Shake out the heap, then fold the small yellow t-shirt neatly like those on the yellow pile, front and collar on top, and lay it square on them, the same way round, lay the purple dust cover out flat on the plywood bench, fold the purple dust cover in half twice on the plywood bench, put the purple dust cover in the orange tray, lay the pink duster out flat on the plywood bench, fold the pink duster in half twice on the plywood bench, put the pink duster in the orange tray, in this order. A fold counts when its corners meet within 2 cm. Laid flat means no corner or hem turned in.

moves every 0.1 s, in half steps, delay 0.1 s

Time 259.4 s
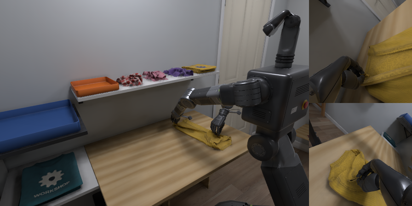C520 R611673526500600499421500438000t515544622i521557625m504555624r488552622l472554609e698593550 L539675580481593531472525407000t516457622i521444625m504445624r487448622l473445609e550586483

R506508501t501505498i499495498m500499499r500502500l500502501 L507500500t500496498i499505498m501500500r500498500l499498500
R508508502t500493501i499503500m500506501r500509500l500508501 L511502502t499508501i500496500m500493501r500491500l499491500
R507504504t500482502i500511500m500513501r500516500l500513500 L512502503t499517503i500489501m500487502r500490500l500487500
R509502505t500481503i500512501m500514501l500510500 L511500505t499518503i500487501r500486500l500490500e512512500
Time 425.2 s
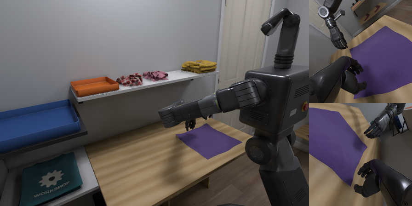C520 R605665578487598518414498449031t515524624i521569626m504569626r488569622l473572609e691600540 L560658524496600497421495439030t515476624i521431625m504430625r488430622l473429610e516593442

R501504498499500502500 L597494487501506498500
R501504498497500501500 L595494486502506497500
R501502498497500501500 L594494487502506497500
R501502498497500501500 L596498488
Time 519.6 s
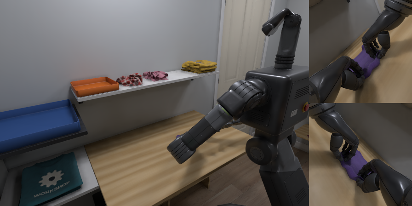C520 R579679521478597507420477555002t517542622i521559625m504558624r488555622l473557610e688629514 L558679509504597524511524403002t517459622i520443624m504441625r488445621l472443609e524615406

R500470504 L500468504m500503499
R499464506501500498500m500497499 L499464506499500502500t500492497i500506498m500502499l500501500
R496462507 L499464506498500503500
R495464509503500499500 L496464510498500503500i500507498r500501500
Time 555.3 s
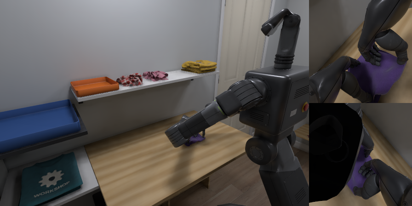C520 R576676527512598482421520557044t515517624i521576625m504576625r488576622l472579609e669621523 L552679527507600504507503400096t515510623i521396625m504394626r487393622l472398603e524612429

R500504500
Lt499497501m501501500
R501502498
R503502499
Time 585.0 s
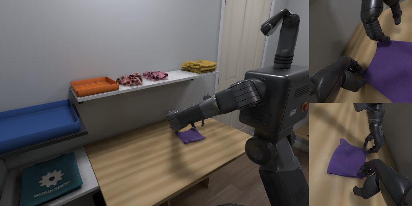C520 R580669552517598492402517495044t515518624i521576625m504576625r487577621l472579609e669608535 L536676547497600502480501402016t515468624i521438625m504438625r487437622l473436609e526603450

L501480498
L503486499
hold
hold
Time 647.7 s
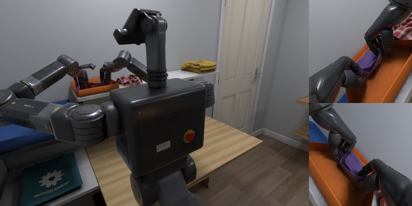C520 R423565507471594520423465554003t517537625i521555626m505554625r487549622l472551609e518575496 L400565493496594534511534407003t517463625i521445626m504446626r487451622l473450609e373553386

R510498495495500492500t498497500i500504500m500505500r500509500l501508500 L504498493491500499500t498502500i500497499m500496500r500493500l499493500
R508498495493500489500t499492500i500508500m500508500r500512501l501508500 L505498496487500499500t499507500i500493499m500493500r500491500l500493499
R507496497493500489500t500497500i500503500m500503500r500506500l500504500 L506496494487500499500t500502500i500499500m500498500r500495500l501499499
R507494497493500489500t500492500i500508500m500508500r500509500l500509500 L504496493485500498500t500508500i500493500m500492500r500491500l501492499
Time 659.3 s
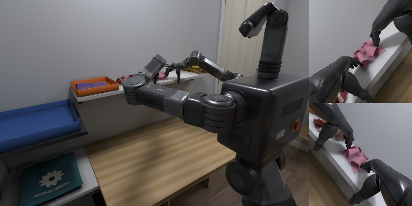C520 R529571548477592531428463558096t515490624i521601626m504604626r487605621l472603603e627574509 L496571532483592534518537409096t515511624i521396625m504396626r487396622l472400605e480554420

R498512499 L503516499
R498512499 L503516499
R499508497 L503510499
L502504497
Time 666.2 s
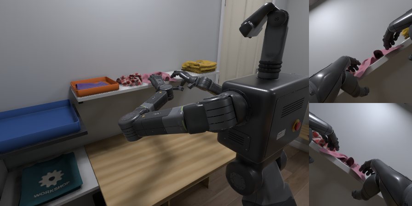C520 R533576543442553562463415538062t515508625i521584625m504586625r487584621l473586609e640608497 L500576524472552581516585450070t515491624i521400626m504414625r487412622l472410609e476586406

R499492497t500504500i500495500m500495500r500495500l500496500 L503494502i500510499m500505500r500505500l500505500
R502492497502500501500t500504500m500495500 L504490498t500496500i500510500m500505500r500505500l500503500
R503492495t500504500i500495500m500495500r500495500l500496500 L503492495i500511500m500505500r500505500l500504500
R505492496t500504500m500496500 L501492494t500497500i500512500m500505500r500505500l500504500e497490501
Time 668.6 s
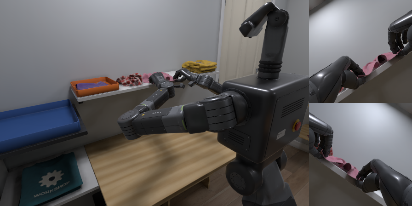C520 R534571541441550563465414537002t515537625i521554626m504554626r487552622l472553609e640607497 L501571522472551581517586452000t515463625i521448626m504448626r487449622l472447610e475584406

Rt500507499i500493498m500494499 Lm500502498
Rt500509499i500496499 Lt501486495i499508497m500504497
Rt500510497i499493498m500497498 Lt502480493i498512496m500506497
Rt501517494i499489496m500495497 Lt502478492i498513495m501507497
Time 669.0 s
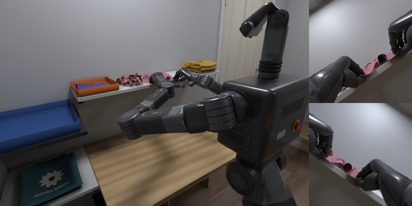C520 R534571541441550563466414537000t515538626i522553626m504551626r487547622l472549609e640607497 L501571522472551581517586452000t515462626i522449626m504449626r487453621l473451610e475584406

Rt502522491i498485494m501493496 Lt502479492
hold
Rm501494497
Rt502521492
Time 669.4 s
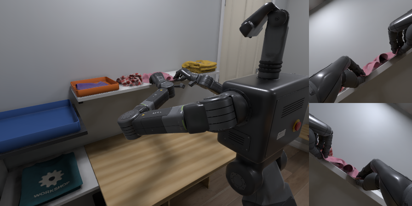C520 R534571541441550563466413536000t515540625i520554627m504550626r487547622l472548609e640607497 L501571522472551581517586452000t515461625i523449626m505449626r487453621l473451610e475584406

hold
Lt502479492
R503500499 L504496498
R511492497498500499500 L508488495
R521482496496498500500e519480514 L514478492499504497500
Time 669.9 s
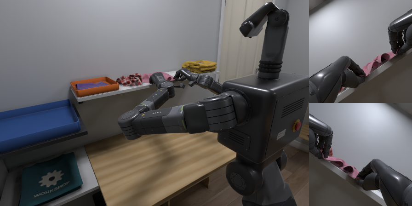C520 R534571541441550563466413536000t514540625i519554627m504550626r487547622l472548609e640607498 L501571522472551581517586452000t514460625i523450626m505448627r487453621l473451610e475584406

R532470498494496499500 L521468489498506496500
R539462501492494498500 L522460490496506495500
R544454505492494498500 L521454492497508493500e494464506
R544456508492494498500 L520456494495508492500
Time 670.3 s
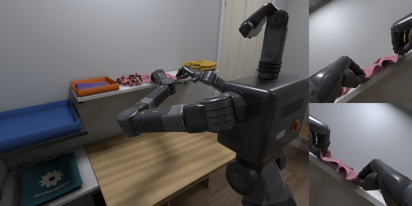C520 R540566541440553559464415539000t514540625i519554627m504549625r487547622l472548609e646602501 L505566520476553581517585450000t514460625i523450626m505448627r487453621l473451610e475581407

R541456509493492500500 L516458493495508492500
R540456508493492500500 L514456492495508492500
R535454507491494499500 L511454493495508492500
R531450503492494498500 L510452492495508492500
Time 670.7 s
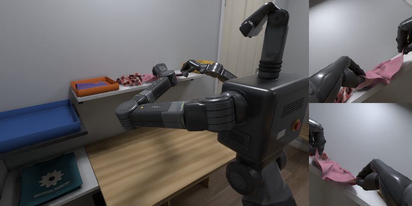C520 R548558543437557553461418542000t514540625i519554627m504549625r487547622l472548609e655593504 L509557519483556581519582447000t514460625i523450626m505448627r487453621l473451610e474574408

R528448503492494498500 L508450491497506493500
R525448501491494499500 L506446490497506493500e494460499
R525446501493496500500 L506446490496506491500
R523444500493496500500 L506444490496506491500
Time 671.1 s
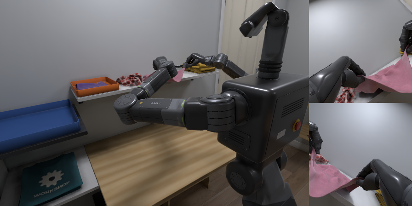C520 R554548544436561547459421545000t514540625i519554627m504549625r487547622l472548609e659584506 L511548518490559580520580443000t514460625i523450626m505448627r487453621l473451610e473567408

R522440499493496500500e506454509 L506442490496506491500
R520440498491496499500e506454509 L506442490496506491500
R518442494491496499500 L505442489498506492500
R516444493491496499500 L506444487497506493500
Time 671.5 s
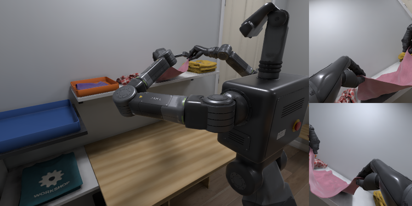C520 R558537544435563542457424548000t514540625i519554627m504549626r487547622l472548609e661576508 L512536517498562578523577440000t514460625i523450626m505448627r487453621l473451610e473559409

R511442490493494500500 L506442487495506492500
R509442489493496500500 L505442484496506491500
R508446486491496499500 L503444483496506491500e502466497
R508444484490496501500 L503444480496504491500e501464494
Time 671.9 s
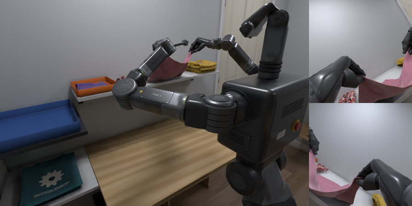C520 R561526543434566536455427551000t514540625i519554627m504550626r487547622l472548609e659568510 L514526514505564577525574437000t514460625i523450626m505448627r487453621l473451610e473553409

R508444484490496501500 L501444479496504491500e503464495
R510442483491498499500 L502444478496504491500
R510444483491498499500 L502444478496504491500
R510446483493496500500 L503446476498504492500
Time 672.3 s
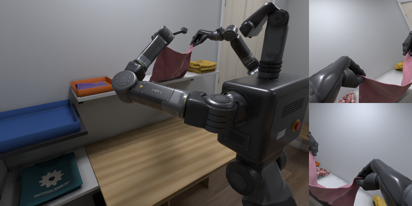C520 R562515540433568529454431555000t514540625i519554627m504550626r487547622l472548609e656560511 L514515511511566574527570434000t514460625i523450626m505448627r487453621l473451610e474545408

R509456485493496500500 L501456479497504493500
R507468488 L499468486
R502482492 L501484491
R500492496
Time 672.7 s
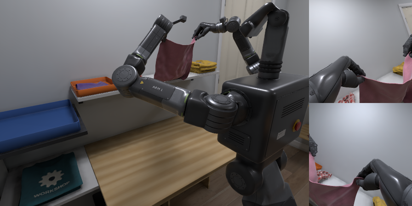C520 R564506537432569525453433558000t514540625i519554627m504550626r487547622l472548609e653554511 L514506507516567573529567432000t514460625i523450626m505448627r487453621l473451610e475541408

hold
L499498497
hold
hold
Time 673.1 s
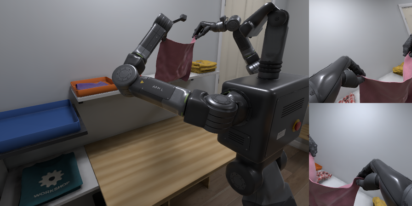C520 R564506537432569525453433558000t514540625i519554627m504550626r487547622l472548609e653554511 L514505507516567573529567432000t514460625i523450626m505448627r487453621l473451610e475540408

hold
L499498497
hold
hold
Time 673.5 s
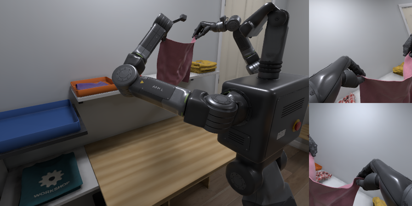C520 R564506537432569525453433558000t514540625i519554627m504550626r487547622l472548609e653554511 L514505507516567573529567432000t514460625i523450626m505448627r487453621l473451610e475540408

L500498496
hold
hold
hold
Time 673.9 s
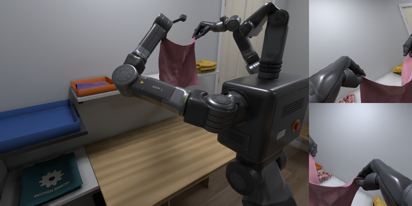C520 R564506537432569525453433558000t514540625i519554627m504549626r487547622l472548609e653554511 L514505507516567573529567432000t514460625i523450626m505448627r487453621l473451610e475540408

hold
hold
hold
hold
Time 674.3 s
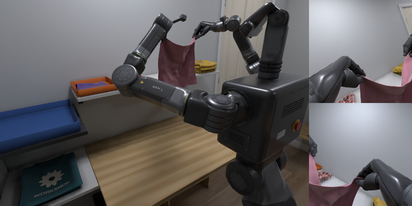C520 R564506537432569525453433558000t514540625i519554627m504549626r487547622l472548609e653554511 L514505507516567573529567432000t514460625i523450626m505448627r487453621l473451610e475541408

hold
hold
hold
hold
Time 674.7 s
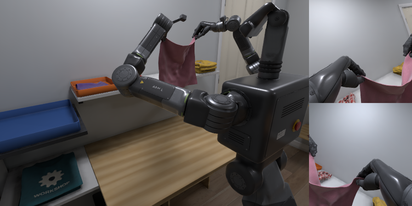C520 R564506537432569525453433558000t514540625i519554627m504549626r487547622l472548609e653554511 L514505507516567573529567432000t514460625i523450626m505448627r487453621l473451610e475541408

hold
hold
hold
hold
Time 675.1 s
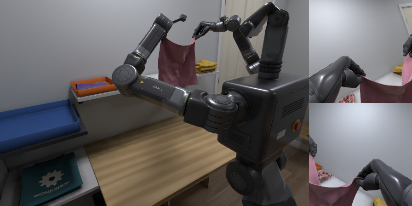C520 R564506537432569525453433558000t514540625i519554627m504549626r487547622l472548609e653554511 L514505507516567573529567432000t514460625i523450626m505448627r487453621l473451610e475540408

hold
hold
hold
hold
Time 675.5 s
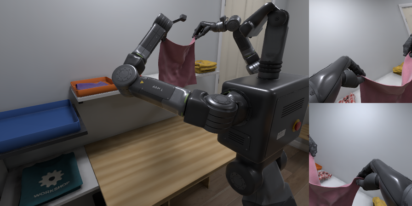C520 R564506537432569525453433558000t514540625i519554627m504549626r487547622l472548609e653554511 L514505507516567573529567432000t514460625i523450626m505448627r487453621l473451610e475540408

hold
hold
hold
hold
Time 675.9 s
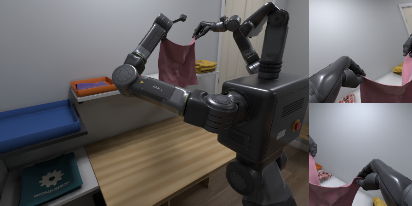C520 R564506537432569525453433558000t514540625i519554627m504549626r487547622l472548609e653554511 L514505507516567573529567432000t514460625i523450626m505448627r487453621l473451610e475540408

hold
hold
hold
hold
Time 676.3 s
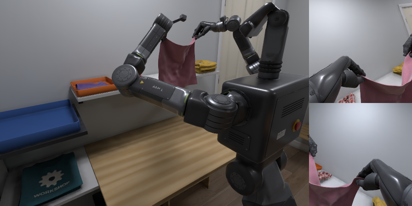C520 R564506537432569525453433558000t514540625i519554627m504549626r487547622l472548609e653554511 L514505507516567573529567432000t514460625i523450626m505448627r487453621l473451610e475540408

hold
hold
hold
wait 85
R500506488497500498500 L495504485495500497500
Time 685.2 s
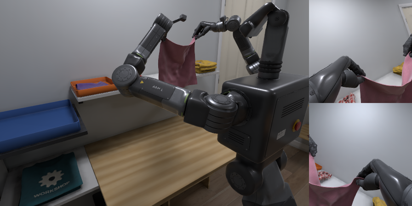C520 R564506537432569525453433558000t514540625i519554627m504549626r487547622l472548609e653554511 L514505507516567573529567432000t514460625i523450626m505448627r487453621l473451610e475540408

R501514479491500495500 L491514473491502495500
R500522469487498490500 L485522460486502492500
R498528461486498489500 L483530452484502492500
R498534457484498488500 L483534447482502491500
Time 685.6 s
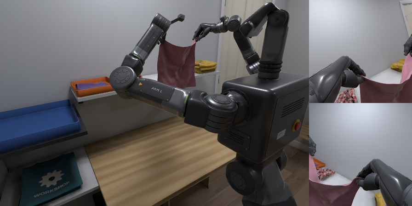C520 R564509533435574520450439561000t514540625i519554627m504549626r487547622l472548609e653553511 L512509502520571568531561427000t514460625i523450626m505448627r487453621l473451610e473542404

R502536459482498487500 L485538448480504490500
R504536463482496487500 L487538452480504490500e485508463
R506538464485496486500 L491538457479504492500
R507540465485498486500 L497540458479502492500
